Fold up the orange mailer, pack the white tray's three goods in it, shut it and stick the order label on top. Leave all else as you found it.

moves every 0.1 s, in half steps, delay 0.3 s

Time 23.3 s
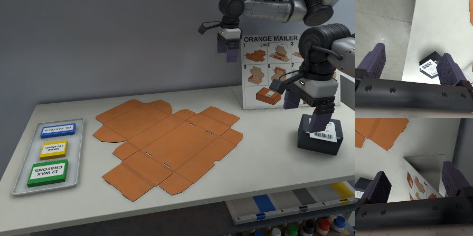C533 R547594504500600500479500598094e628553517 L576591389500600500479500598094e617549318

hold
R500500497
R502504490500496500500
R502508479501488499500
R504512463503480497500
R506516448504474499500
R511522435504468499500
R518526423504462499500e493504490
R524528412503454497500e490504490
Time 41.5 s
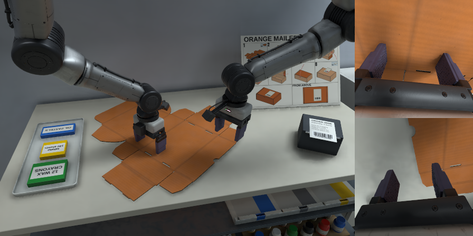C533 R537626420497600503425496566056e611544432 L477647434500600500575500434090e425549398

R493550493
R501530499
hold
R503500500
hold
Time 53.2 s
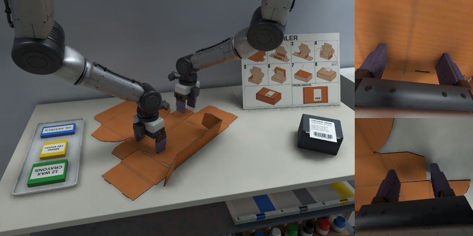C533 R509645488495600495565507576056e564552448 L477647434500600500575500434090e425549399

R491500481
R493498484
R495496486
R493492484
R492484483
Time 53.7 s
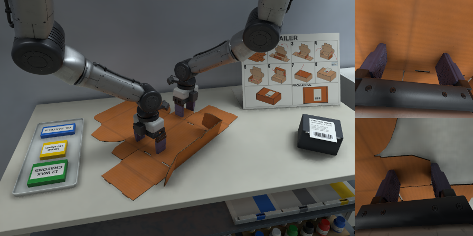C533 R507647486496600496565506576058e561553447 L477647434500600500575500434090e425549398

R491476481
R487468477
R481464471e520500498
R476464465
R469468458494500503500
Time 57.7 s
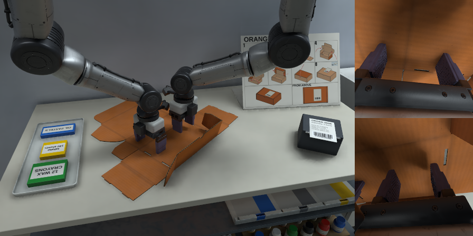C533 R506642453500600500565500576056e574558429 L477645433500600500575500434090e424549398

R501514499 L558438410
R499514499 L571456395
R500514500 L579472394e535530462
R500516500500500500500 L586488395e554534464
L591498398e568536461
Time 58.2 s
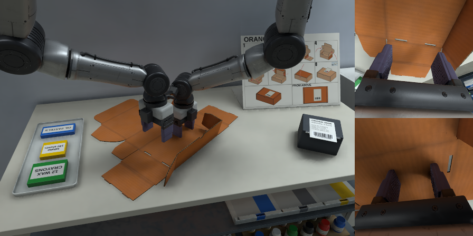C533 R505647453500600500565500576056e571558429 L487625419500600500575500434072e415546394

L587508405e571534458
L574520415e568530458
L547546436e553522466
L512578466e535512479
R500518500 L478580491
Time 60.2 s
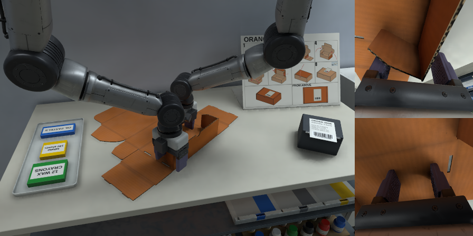C533 R505647453500600500565500576056e571558429 L496640406500600500576500435067e426553387

L518500511500502500479
L515500525
L509498527500500500480
L502498514
hold
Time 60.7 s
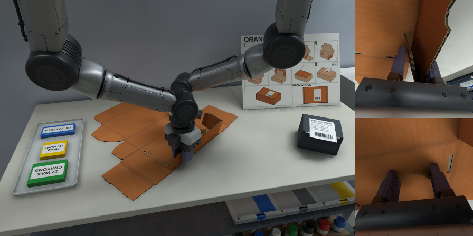C533 R505647453500600500565500576056e571558429 L505640410500600500575500434025e435554391

hold
L507498499500502497510
hold
hold
hold
L496500498500500500500
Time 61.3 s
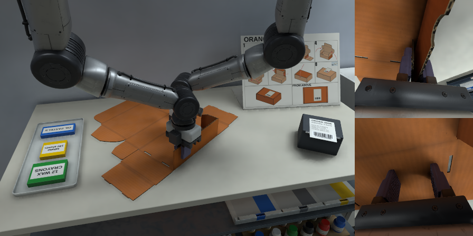C533 R505647453500600500565500576056e571558429 L505640413499600500576501435012e436554393

hold
hold
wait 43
L496490498500500500518
L493468498
L486446497500500500534e464488509
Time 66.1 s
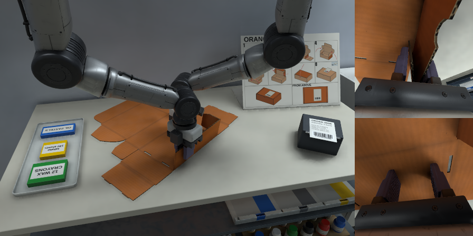C533 R505647454500600500565500576056e571558429 L506640413500600500576500435022e437554393

L478432491e452484510
L452436493500480500500
L415456497499442499500
L390480502499414496500
L384502505500404494500
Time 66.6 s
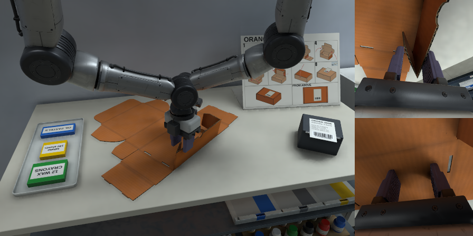C533 R505647454500600500565500576056e571558429 L503629412500600500576500435040e429552394

L386522510502404496500e438484422
L391538515500406497500e455486435
L400548525500408497500e476494448
L414556537502412496500e498502466
L432552542502424496500
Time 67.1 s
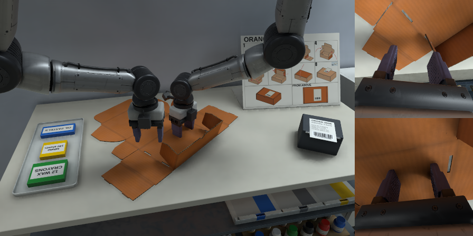C533 R505647454500600500565500576056e571558429 L477625413504600502600496503056e409548375

L448542535500440497500
L467528523501460499500
L484512509
L494502503
L499498501500500500500
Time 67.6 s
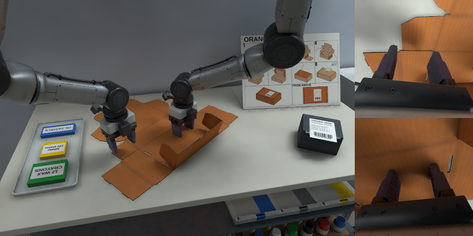C533 R505647454500600500565500576056e571558429 L456638422505600505571493570056e408549367

hold
hold
L500524500
L500544500
L501536501
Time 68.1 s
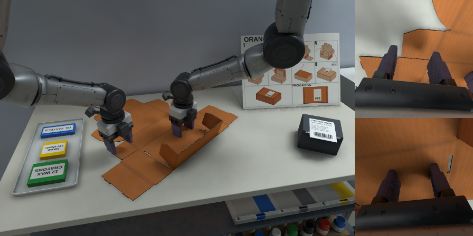C533 R505647454500600500565500576056e571558429 L454640424505600505565493576056e409549367

L501518504
L509506513
L514502517
L512500516
L509496513
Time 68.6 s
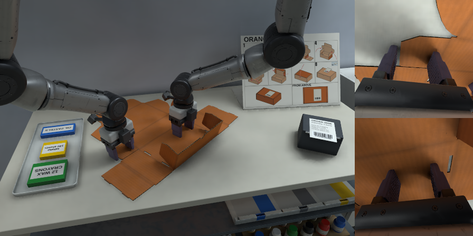C533 R505647454500600500565500576056e571558429 L455647424505600505565493576057e414551369

L509492513
L509488513
L511478515
L514468515e487494504
L518460519
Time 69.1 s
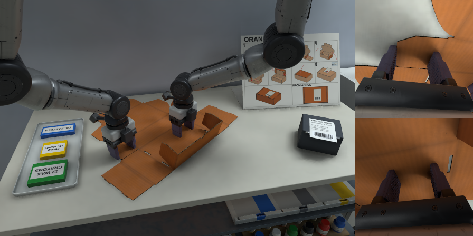C533 R505647454500600500565500576056e571558429 L455647425503600504565495576058e415552371

L523458525
L530458532
L537462539506500495500
L544468550513500488500
L550478557522500482500
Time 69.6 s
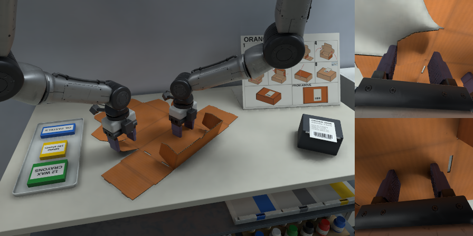C533 R505647454500600500566500576056e571558429 L457639427503600504565495576058e412550371

L555494561526500478500
L552514558528500477500e524512514
L541536547526500478500
L529548531523500481500
L529544531517500486500
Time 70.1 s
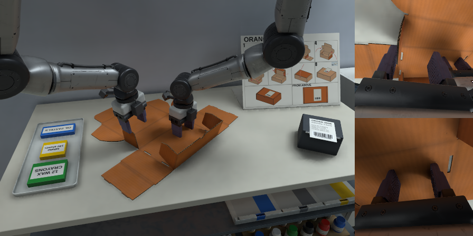C533 R505647454500600500566500576056e571558429 L467628439512598513564482575056e414551374

L520544525
L511536515
L503522506
L499510501
L497500497
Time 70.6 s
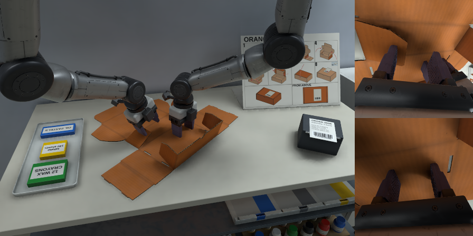C533 R505647454500600500566500576056e571558429 L476639449524593528561463570056e423554379

L489472488
L478444477497500503500e451486474
L466442463487500509500
L460454458478504518538
L458462455472520529500
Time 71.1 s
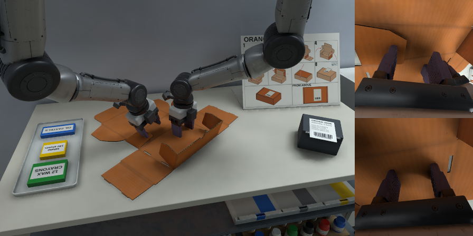C533 R505647454500600500566500576056e571558429 L476639449524593529560462570056e423554378

L458466455471540533500
L468478469481564526500
L481492482492584515500
L485498490497594508500e470470547
L485500490497594506500e472468549
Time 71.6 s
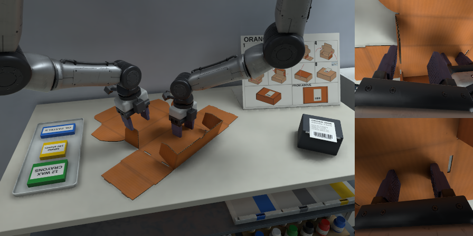C533 R505647454500600500566500576056e571558429 L466626438508599508575489565057e411549378

L486506491496594504500
L490516490497592503500
L495530491497586497500
L497544491495574494500
L497552494496548496500
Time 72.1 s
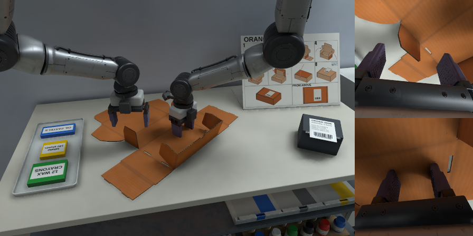C533 R505647454500600500566500576056e571558429 L462626434502600500599498486094e404542389

L500552497500524497500
L499532496
L500510497500502500500
hold
L497500500
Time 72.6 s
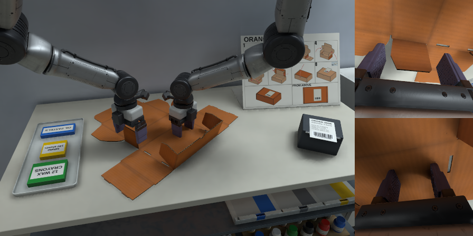C533 R505647454500600500566500576056e571558429 L462638433504600497576495435094e408542395

hold
hold
hold
L496500498
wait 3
L504498496e501498507
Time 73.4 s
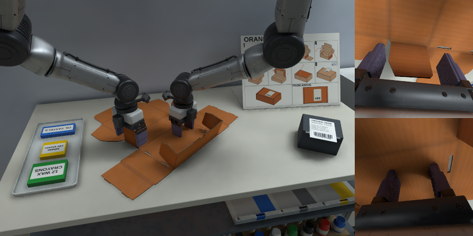C533 R505647454500600500566500576056e571558429 L462639433504600497576495435094e408542395

L512494492
L517478489497502497500
L519464482495502494500
L528456474492500491500
L541456465490500490500
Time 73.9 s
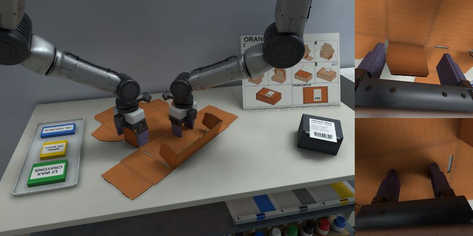C533 R505647454500600500565500576056e570558429 L463638432504600497576495435094e408542396

L552462456490500490500
L555474451
L558490448
L555506448499500499500
L550518454499500499500
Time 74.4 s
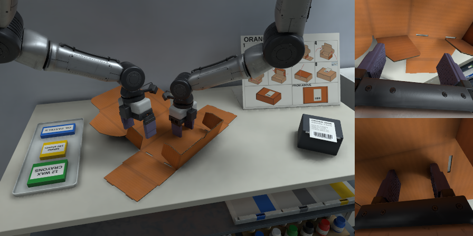C533 R505647454500600500565500576056e571558429 L472626425510599492575487435094e405540394

L540526460499502499500e530522494
L525530471501502504500
L511530482504500507492
L499528493505500506500
R502512496500500500484 L490526498504502504482
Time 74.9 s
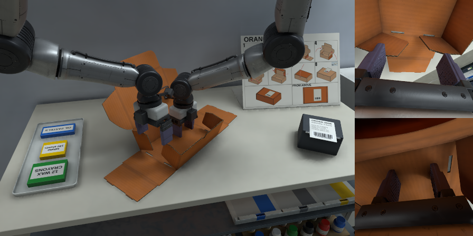C533 R505647454500600500565500576056e571558429 L484626416506600495575492435094e411545392

R500484497 L487526501
R503452497e532494508 L487524501497500497481
R511422506 L487524504
R525410515500502500500 L487522504
R546422523 L487524504
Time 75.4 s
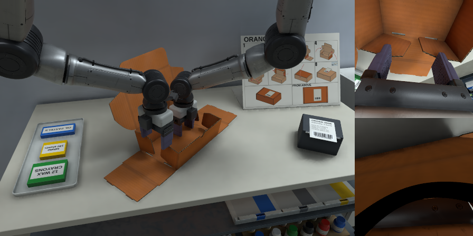C533 R505644453500600500565500576051e572558429 L484628416499600502575502434069e415547391

R563444529
R564480530
R552510526
R529530514
R508538506
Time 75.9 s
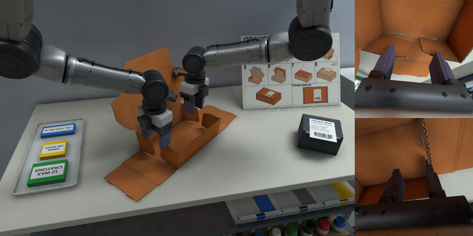C533 R517625458500600500566500575040e588554433 L484628416499600502575502434064e414547391

R499542501
R496542501500500500482
R496542498
R496538498
R496522498
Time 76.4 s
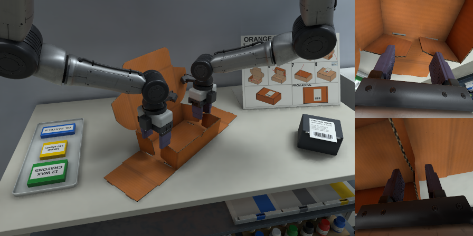C533 R522635461500600500566500575040e591553433 L484628416499600502576502435064e414547391

hold
hold
R499500501500500500478
hold
hold
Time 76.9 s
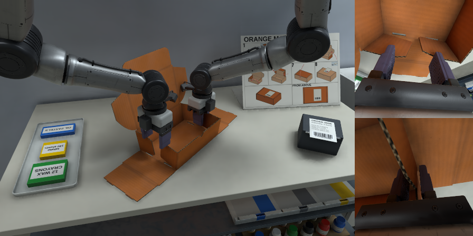C533 R522641460500600500566500575022e587555432 L484628416499600502575502434064e414547391

hold
hold
hold
L486506502
L487492501496500498524
L496488498499496499500
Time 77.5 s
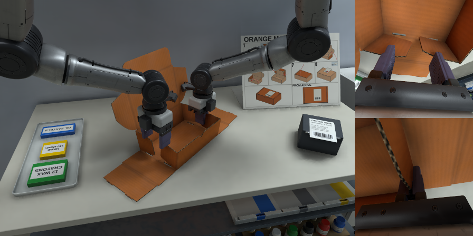C533 R522641460500600500565500576003e587555432 L484628416499600502576502435064e414547391

L507488493501494501500
L504494493503496503500
L501500499
L499512501
R500500500500500500513 L500520500
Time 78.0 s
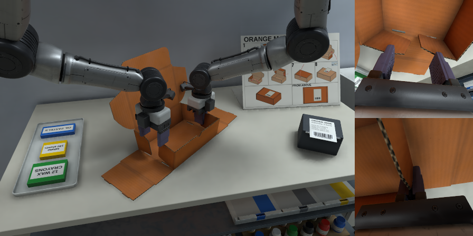C533 R521641460500600500566500575003e587555432 L483626416498600502577503436065e413547390

L501514499
hold
hold
hold
hold
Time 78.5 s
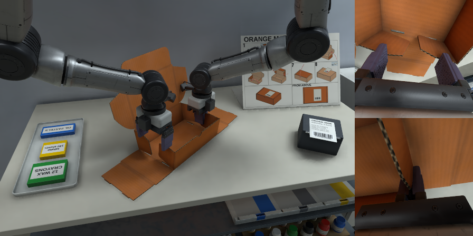C533 R521641460500600500566500575004e587555432 L483628415497600503577504437088e414548389

L500504497499500499491
L501508499
L503510497499500499483
L503512497497500497500
L503512494497500497487
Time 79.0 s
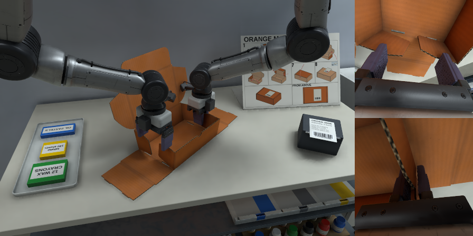C533 R521641460500600500566500575016e587555432 L483628415497600503577504437088e414548389

L502512496497500497500
L503512497496500496500
hold
R501500501500500500485
hold
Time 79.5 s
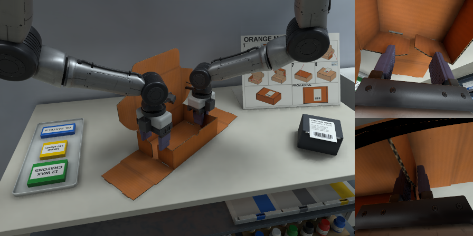C533 R521641460500600500566500575016e587555432 L483629415499600501577502437063e415548389

hold
hold
hold
hold
hold
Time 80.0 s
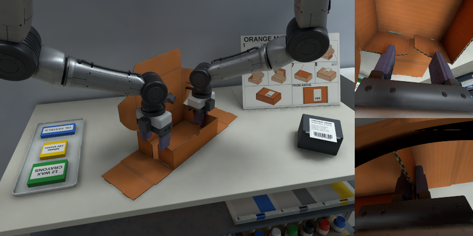C533 R521641460500600500566500575007e587555432 L484630415500600500578500437063e415548389

hold
L488492490500490500460e485494492
L472476479500474500460
L456474462500448500460
L447484446500424500500
L441496434500412500460e460494398
